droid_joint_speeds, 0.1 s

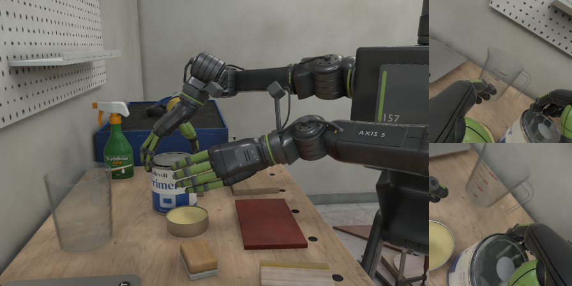R joints 61 80 -51 119 61 -91 64, 425 -412 113, -12 2 -99, 85 -52 -11, 96, tips 15 -2 124, 21 112 120, 3 112 122, -14 108 121, -28 104 102. L joints 79 -2 -93 86 24 -33 136, 446 -308 139, -16 -89 -43, -98 18 1, 96, tips 15 22 117, 21 -116 118, 4 -116 120, -13 -117 116, -28 -114 95. Torso joints 410. Camera 941 160 370, -72 -64 -27, -66 75 -1

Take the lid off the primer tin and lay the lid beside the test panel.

[0.00, 0.00, 0.00, -0.01, 0.00, 0.01, -0.01, 0.12, 0.000, 0.000, 0.000, 0.000, 0.000, 0.000, 0.000, 0.000, 0.000, 0.000, 0.000, 0.000, 0.000, 0.000, 0.000, 0.00, -0.01, 0.00, -0.01, 0.00, 0.00, 0.00, 0.00, 0.000, 0.000, 0.000, 0.000, 0.000, 0.000, 0.000, 0.000, 0.000, 0.000, 0.000, 0.000, 0.000, 0.000, 0.000, 0.000]
